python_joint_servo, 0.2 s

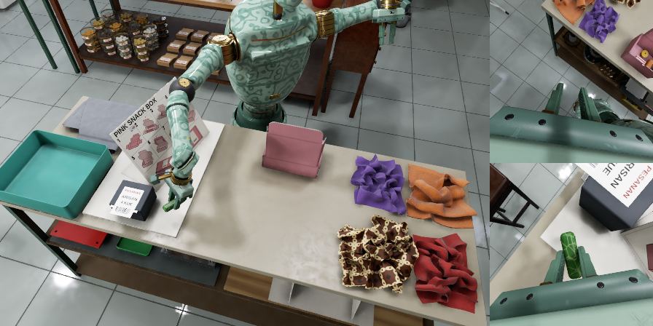R joints 115 53 -116 44 -119 93 41, 597 -628 889, 3 -33 -94, -97 -22 5, 26. L joints 130 89 -63 128 -117 132 -18, 372 370 1124, 46 -12 -88, -26 -97 0, 30. Torso joints 212. Base. Camera 1287 -666 1927, -57 25 -78, 41 91 0
right.servo_j([2.000, 0.920, -2.029, 0.761, -2.078, 1.615, 0.711])
right.gripper.move(0.026)
left.servo_j([2.266, 1.556, -1.106, 2.234, -2.043, 2.305, -0.321])
left.gripper.move(0.030)
torso.move(0.212)
base.move(0.000, 0.000, 0.000)

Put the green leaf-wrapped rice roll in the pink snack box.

right.servo_j([2.117, 0.902, -2.096, 0.894, -2.127, 1.814, 0.710])
right.gripper.move(0.025)
